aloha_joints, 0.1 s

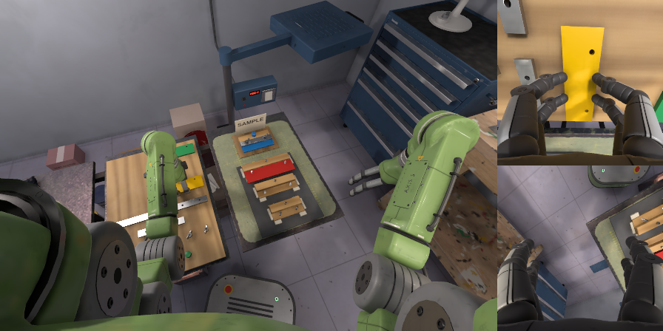R joints 18 -31 95 52 112 157 4, 433 -311 204, 0 0 -100, 0 100 0, 126, tips 18 -74 147, 18 74 147, -18 74 147, -18 -74 147. L joints 20 -14 42 75 46 -129 -125, 436 329 28, 1 0 -100, 87 49 1, 34, tips 18 24 145, 18 -26 145, -18 -26 145, -18 27 146. Torso joints 752. Base. Camera 99 11 784, 52 9 -85, 17 -99 0
[0.355, -0.239, 0.734, 1.311, 0.811, -2.255, -2.179, 0.27, 0.018, 0.024, 0.145, 0.018, -0.026, 0.145, -0.018, -0.026, 0.145, -0.018, 0.027, 0.146, 0.310, -0.540, 1.665, 0.903, 1.951, 2.746, 0.071, 1.00, 0.018, -0.074, 0.147, 0.018, 0.074, 0.147, -0.018, 0.074, 0.147, -0.018, -0.074, 0.147, 0.752, 0.000, 0.000, 0.000]

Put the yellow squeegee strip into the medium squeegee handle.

[0.354, -0.246, 0.744, 1.312, 0.820, -2.269, -2.169, 0.15, 0.018, 0.006, 0.138, 0.018, 0.004, 0.133, -0.018, 0.005, 0.132, -0.018, -0.005, 0.132, 0.310, -0.543, 1.669, 0.902, 1.950, 2.747, 0.069, 1.00, 0.018, -0.074, 0.147, 0.018, 0.074, 0.147, -0.018, 0.074, 0.147, -0.018, -0.074, 0.147, 0.751, 0.000, 0.000, 0.000]
